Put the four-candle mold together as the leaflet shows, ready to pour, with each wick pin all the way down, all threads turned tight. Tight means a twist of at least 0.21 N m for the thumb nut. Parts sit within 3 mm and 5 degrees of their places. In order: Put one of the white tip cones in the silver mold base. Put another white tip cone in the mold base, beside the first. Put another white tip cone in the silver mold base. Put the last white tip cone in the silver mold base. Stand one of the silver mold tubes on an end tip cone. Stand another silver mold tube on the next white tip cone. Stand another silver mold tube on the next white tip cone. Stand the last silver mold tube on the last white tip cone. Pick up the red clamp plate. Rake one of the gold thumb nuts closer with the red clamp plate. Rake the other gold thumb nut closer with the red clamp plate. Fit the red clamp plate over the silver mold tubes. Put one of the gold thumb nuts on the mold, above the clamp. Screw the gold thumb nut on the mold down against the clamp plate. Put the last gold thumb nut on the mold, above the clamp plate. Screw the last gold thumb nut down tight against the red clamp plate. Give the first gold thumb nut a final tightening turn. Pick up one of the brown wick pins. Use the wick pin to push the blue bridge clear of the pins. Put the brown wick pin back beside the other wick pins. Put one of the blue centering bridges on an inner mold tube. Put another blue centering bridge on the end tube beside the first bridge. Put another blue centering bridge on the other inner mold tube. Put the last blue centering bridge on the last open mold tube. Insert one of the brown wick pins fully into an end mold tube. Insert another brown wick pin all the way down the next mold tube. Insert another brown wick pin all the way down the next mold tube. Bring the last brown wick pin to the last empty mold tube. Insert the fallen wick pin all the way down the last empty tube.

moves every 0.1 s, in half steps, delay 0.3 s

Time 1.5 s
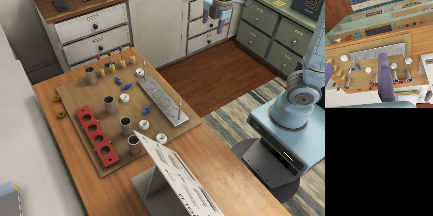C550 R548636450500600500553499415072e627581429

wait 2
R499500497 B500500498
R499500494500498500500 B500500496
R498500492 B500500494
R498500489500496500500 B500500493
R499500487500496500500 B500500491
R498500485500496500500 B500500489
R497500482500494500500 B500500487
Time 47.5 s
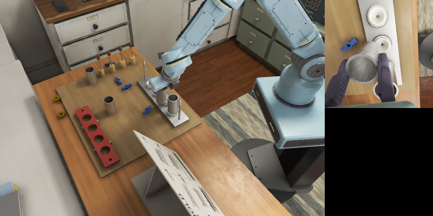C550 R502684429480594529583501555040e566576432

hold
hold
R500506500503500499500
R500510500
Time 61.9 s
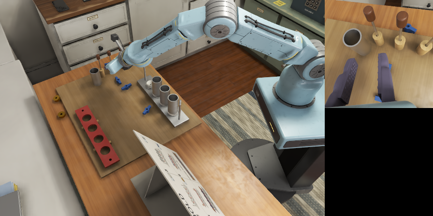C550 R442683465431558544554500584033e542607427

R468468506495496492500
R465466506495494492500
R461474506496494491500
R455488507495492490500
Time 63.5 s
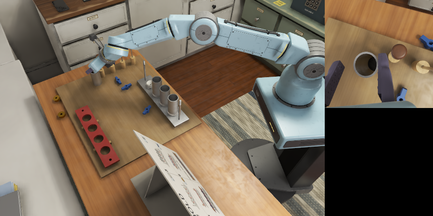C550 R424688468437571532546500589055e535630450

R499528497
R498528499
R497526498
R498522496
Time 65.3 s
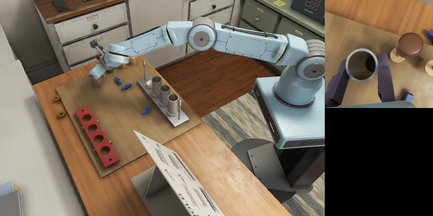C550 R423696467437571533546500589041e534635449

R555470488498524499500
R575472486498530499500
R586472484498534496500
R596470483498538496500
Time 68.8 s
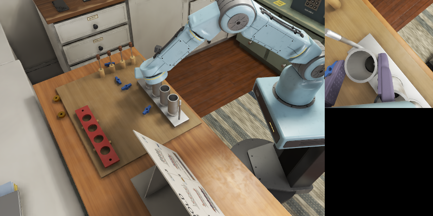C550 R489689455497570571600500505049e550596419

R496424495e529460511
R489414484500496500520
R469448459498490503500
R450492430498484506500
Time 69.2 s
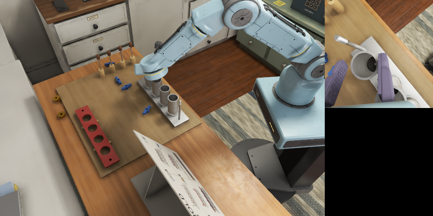C550 R489683455496570571600500505049e553592419

R438524418498482506500
R438536418498482506500
R438540418498480506500
R438540415498480506500
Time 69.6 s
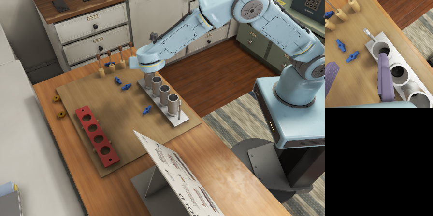C550 R483672447490571570599502512069e556589417

R440538416498480506500
R440538419497480508500
R440540419497480508500
R438540418498482506500
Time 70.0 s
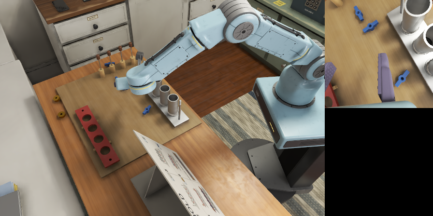C550 R470680428477571567596507526069e549600409

R440538419498482506500
R440538419496480507500
R446534425496482507500
R449532432498484506500
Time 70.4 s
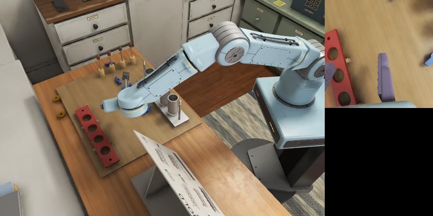C550 R457688410465570562591511539069e544615401

R461532449500488504500
R479532473499492502500
R490524489499496502500
R497510498
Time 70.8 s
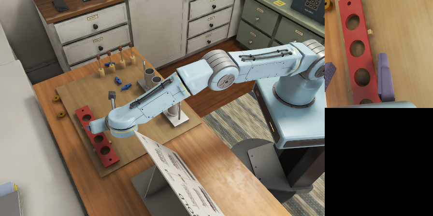C550 R445696393454570555585516551069e540634395

hold
hold
hold
R500508500
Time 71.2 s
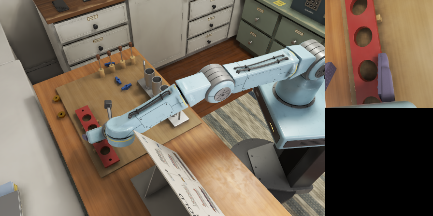C550 R442701389451570553583517553069e539643394

R502516501500500500497
R502524501
R500526500
R497524498
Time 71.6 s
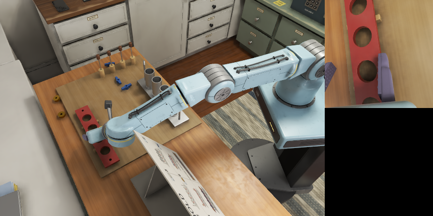C550 R443702389451570553583517553069e539643394

R497516498
R497506498
hold
hold
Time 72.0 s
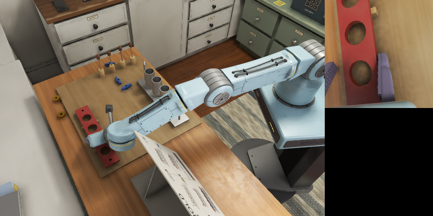C550 R442707389451570553583517553066e539648394

R500500500500502500481
hold
hold
hold
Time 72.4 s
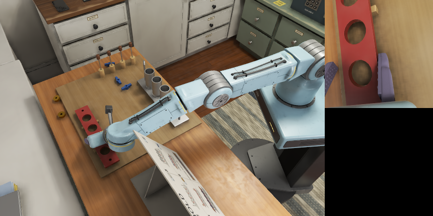C550 R442708389451570553583517553066e539650394

hold
hold
hold
hold
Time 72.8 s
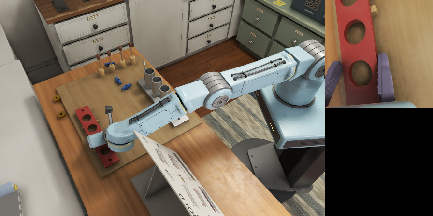C550 R442708389452570553583517553056e539651394

R501494503
R498490506502498501500
R492490523502494501500
R487496542500492500500
R488498552499492502500
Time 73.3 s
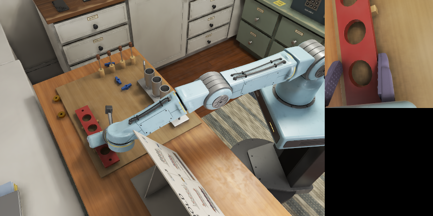C550 R442708389452570553583517553056e539651394

R489498547499492502500
R493500529
R497508512500498500510
R501506503
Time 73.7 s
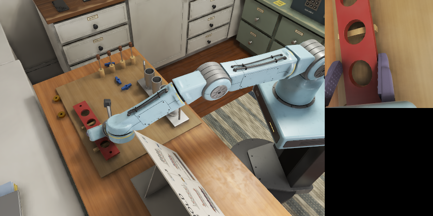C550 R440707396450570551581517556056e538643398

R503502502
hold
hold
hold
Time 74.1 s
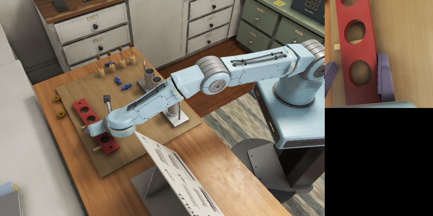C550 R439708401448570549579517559066e537641401

hold
R506500494501500498500
R514498485504500493500
R526496467509500487500
R535500453514502483500
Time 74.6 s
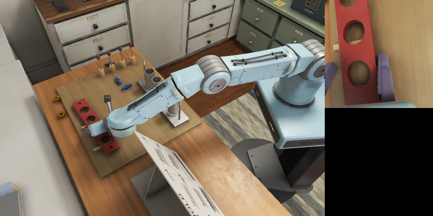C550 R439708401448570549579517559066e537640401

R531504458512502484500
R519504474508500488500
R505502489
R497500493
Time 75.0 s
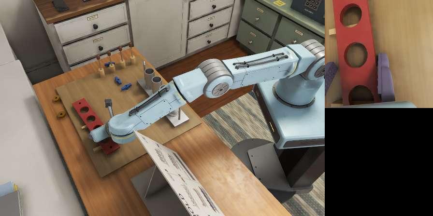C550 R444707395454570554580507560066e539642396

hold
hold
hold
R500500500500500500481
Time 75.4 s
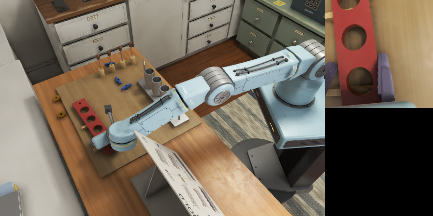C550 R446708391458571556580500560066e539646393

hold
hold
hold
hold
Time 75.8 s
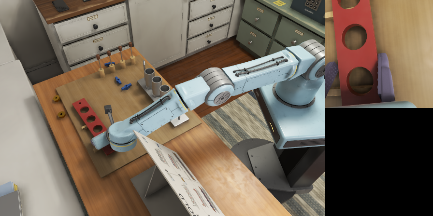C550 R446708391458571556580500560059e539646393

hold
hold
hold
R498484503503498499500
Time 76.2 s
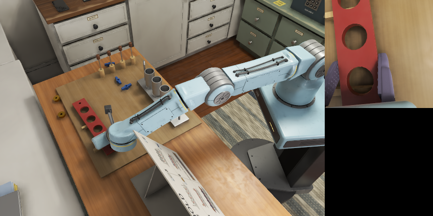C550 R446708391458571556580500560056e539646393

R497468508506496499500
R493462519512488496500
R489466529523478491500
R486470536528476489500
R486472536527476491500
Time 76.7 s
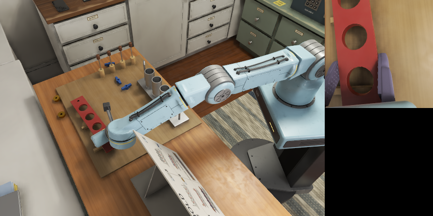C550 R446704392457570557578497562056e540644393

R487476535525476490500
R487474535526474488500
R487474532525476490500
R487476532525476490500e498476518
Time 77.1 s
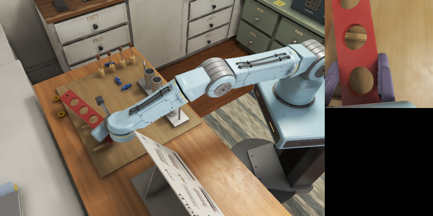C550 R443699399452563561566481572056e540638395

R486476534525476490500e501474520
R487474535525476490500
R487474532525476490500
R487476532525476490500
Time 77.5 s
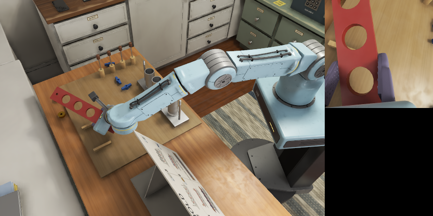C550 R440694406445556562548460578056e540632398

R487478535525476490500
R487476535525476490500
R486478534525476490500
R486478534525476490500
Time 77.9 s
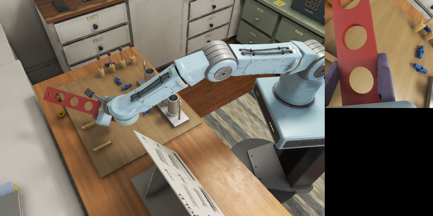C550 R437688414437548561526439575056e540627401

R487480532525476490500
R488482530525476490500
R488482533524476489500
R488482533524476489500
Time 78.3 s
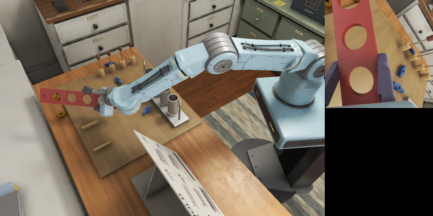C550 R433683422429542557507424565056e540622404

R487482535525476490500
R486484529525474490500
R485484531525474490500
R487484532525476490500
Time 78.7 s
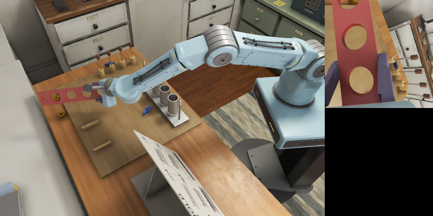C550 R431680428424539551490415551056e541619408

R488484533525476490500
R488482530525476490500
R487482532524476489500e496490533
R487484532524476489500e497488541
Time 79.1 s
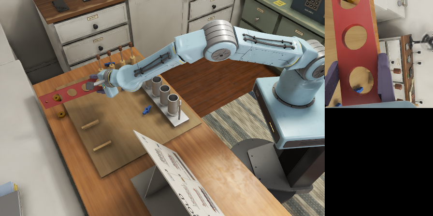C550 R427677436417537542472408526056e540616411

R489484529521478492500
R492488521518482495500
R495492511509490496500
hold
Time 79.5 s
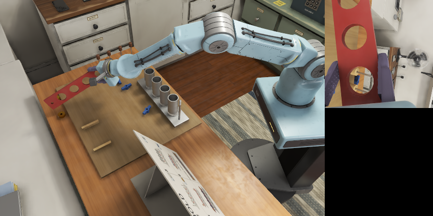C550 R425673443413538532461408502056e540614418

hold
hold
R497506501
R497512498
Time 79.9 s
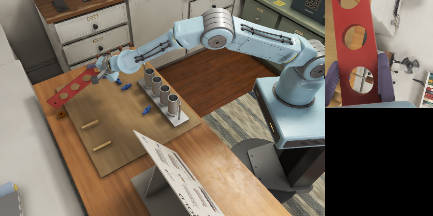C550 R424672445412538529459409494056e540613422

R498520499
R498522499
R500518500
R501508498
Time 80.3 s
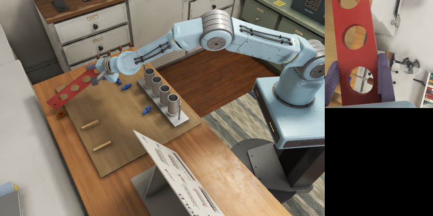C550 R423674445412538529459409494056e539614422

R503502495
R503500492
R506500487
R510498485
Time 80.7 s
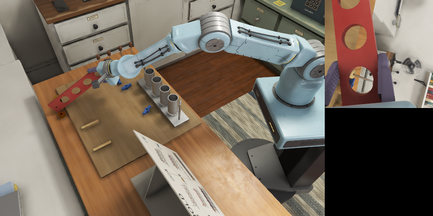C550 R423678445412538529459409494056e538616423

R513496480500498500500
R514496474
R517496466498496499500
R518496461499494497500
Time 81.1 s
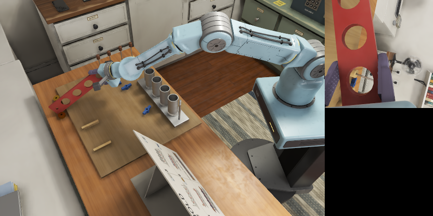C550 R425678442412538529459409494056e539615421

R518492464499494497500
R517494466499496497500
R512496474
R506498483
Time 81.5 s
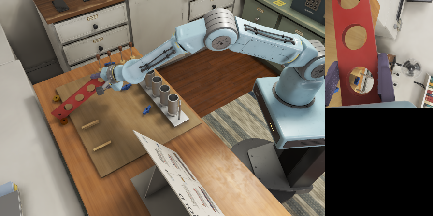C550 R428677435412539527457410493056e541611418

R503498495500498500500
hold
R500498500
hold
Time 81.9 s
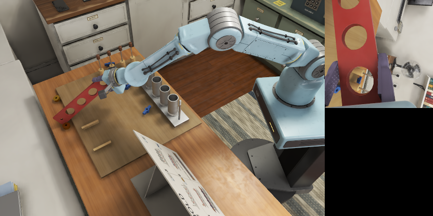C550 R431676430412541525456410492056e543609414

R501500498
R504498493
R509498487
R515498476498498499500
R522498469
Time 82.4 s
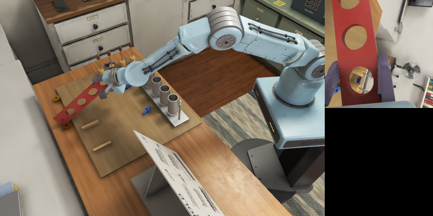C550 R431677430412541525456411491056e543608415

R526498462497498501500
R528498456497498501500
R527498458497496501500
R527498458498496499500e515482488
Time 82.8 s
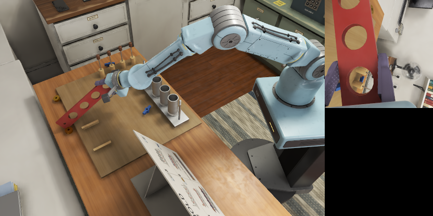C550 R435676424412542524455411491056e545606412

R527500458498496499500e514484485
R528500456e515484484
R527498458497496501500
R527498458
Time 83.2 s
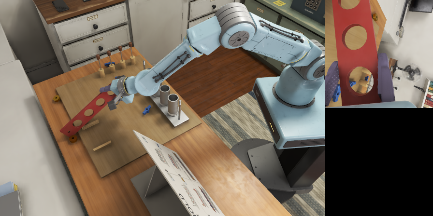C550 R441676416412542522455411492056e549602408

R527500458498496499500
R528498456497496498500
R527498458496496500500
R525500457497496501500
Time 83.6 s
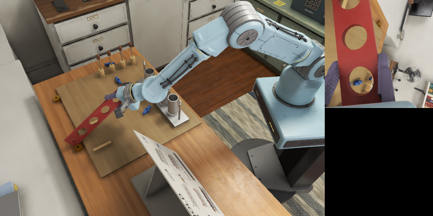C550 R447676407412543519455411491056e552599404

R523500460497494501500
R522498462497494501500
R523500465497494498500
R520502465497494498500
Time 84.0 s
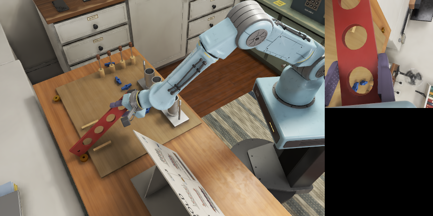C550 R454677396412544515454412491056e556596400

R513500475498494499500
R508498484
hold
R501496498
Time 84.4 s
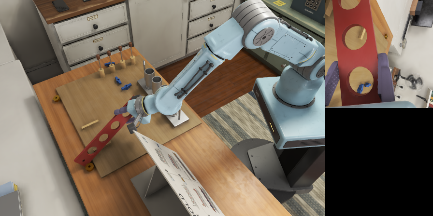C550 R458677389412546511453412491056e558594398

R498494503
R496492507
R495494504499500502500
hold
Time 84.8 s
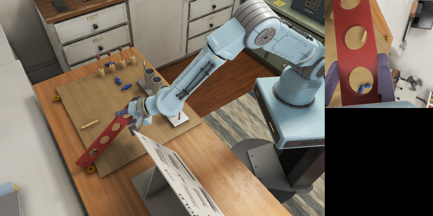C550 R459677387412546510453412490056e559594397

hold
hold
R494496513499502502500
R486494526501504503500
R472492548502506501500
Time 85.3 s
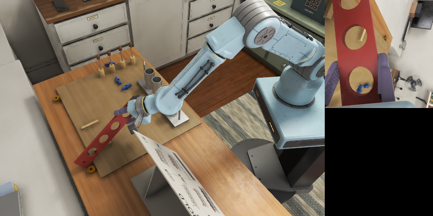C550 R458676388412546509453412490056e559593398

R463490562503508502500
R455486574502510504500
R454488575502510504500e476516530
R454488575505510503500e476518530
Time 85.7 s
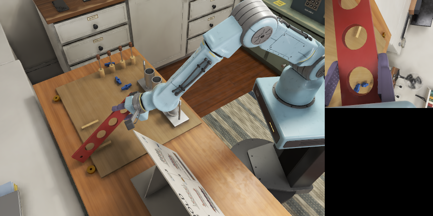C550 R455675394412545512454412491056e557594399

R453488577503510502500
R450490582501506503500
R448492585501504503500
R448494588501504503500
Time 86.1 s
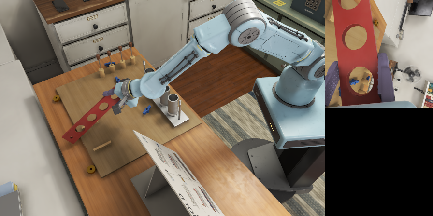C550 R444673410412543520455411491056e552598405

R452496586501504506500
R459500583500506507500
R462502582500510507500
R465502577500512507500
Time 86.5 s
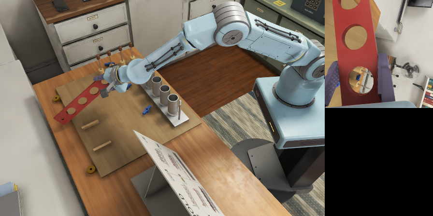C550 R433671429413542525455411492056e546604414

R467504574502512508500
R473506573502512508500
R476506568500510507500e482542531
R484504551500508507500e486532529
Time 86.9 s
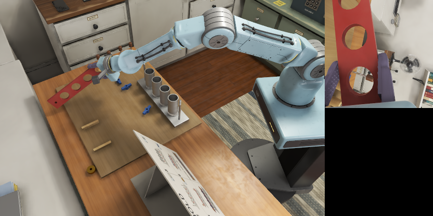C550 R424672447413537531459409495056e540613422

R491504537498506506500
R495500516
hold
hold
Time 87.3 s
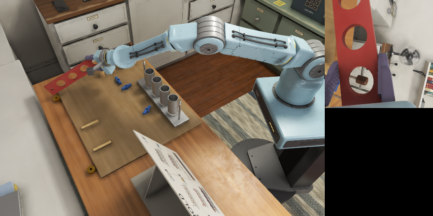C550 R419673460413533537463407497056e536623427

hold
hold
R498504499
R498512499501498503500
R498520499
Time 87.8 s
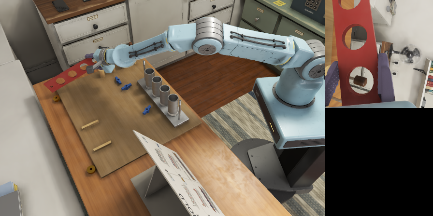C550 R418674463414532539464407498056e535624429

R498524499
R498518496
R499512497
R502502497
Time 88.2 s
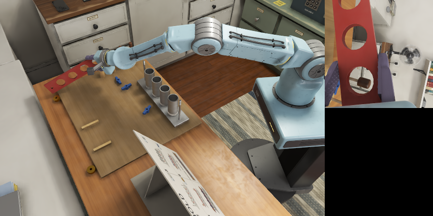C550 R418677463413531538465406497056e535626430

R504500493
R506498487
R506498483
R505496477500498500500
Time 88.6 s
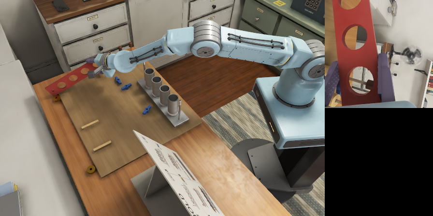C550 R418680463413531538465406497056e534627430

R506494473499494497500
R509494468500492496500
R509492463500492496500
R513494458498492496500
